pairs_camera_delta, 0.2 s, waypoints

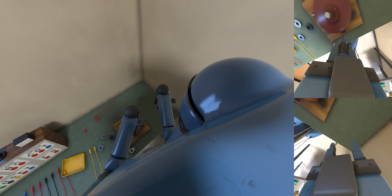R 96 78 855, 0 56 83, 4 -83 56, 52. L -77 197 754, 0 56 83, 100 2 -1, 30. Base. Camera 951, 0 -56 -83

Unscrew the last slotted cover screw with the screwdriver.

R: position x=+0 y=+0 z=+0 | L: position x=+1 y=+3 z=+2 rotation rx=+0.0 ry=-16.9 rz=-24.8 grip=-10 | base forward=+0 left=+0 turn_left=+0.0
